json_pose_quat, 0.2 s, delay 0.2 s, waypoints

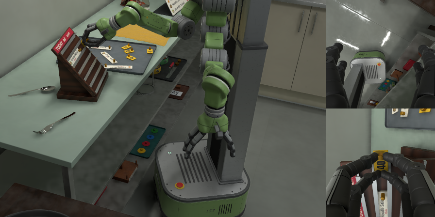R 548 -123 173, 75 -30 -58, -55 19 -81, 5, tips 18 -10 146, 18 11 146, -18 6 145, -18 -5 146. L 186 583 90, 0 0 -100, 100 -8 0, 126, tips 18 74 147, 18 -74 147, -18 -74 147, -18 74 147. Base. Camera 549 1551 927, -17 -81 -56, -98 18 4
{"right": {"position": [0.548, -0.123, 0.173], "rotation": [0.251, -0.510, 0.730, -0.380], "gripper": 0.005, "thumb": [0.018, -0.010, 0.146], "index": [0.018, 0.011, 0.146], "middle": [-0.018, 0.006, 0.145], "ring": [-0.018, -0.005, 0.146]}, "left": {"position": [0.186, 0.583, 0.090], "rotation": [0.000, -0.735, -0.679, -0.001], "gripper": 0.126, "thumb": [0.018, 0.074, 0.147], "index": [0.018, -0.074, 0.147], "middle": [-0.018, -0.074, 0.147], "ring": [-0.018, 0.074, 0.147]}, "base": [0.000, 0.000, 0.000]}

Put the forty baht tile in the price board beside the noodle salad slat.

{"right": {"position": [0.555, -0.104, 0.173], "rotation": [0.249, -0.511, 0.732, -0.376], "gripper": 0.000, "thumb": [0.018, 0.001, 0.141], "index": [0.018, -0.007, 0.138], "middle": [-0.018, -0.010, 0.137], "ring": [-0.018, 0.010, 0.138]}, "left": {"rotation": [0.000, -0.739, -0.674, 0.001]}, "base": [0.000, 0.000, -0.001]}
